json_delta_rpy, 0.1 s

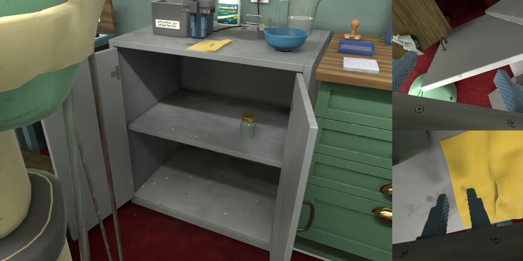R 780 -604 891, -1 -1 -100, -74 -67 1, 27. L 883 -83 938, 0 0 -100, 0 -100 0, 110. Camera -367 -189 1158, 82 -29 -49, -33 -94 0

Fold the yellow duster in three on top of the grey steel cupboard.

{}
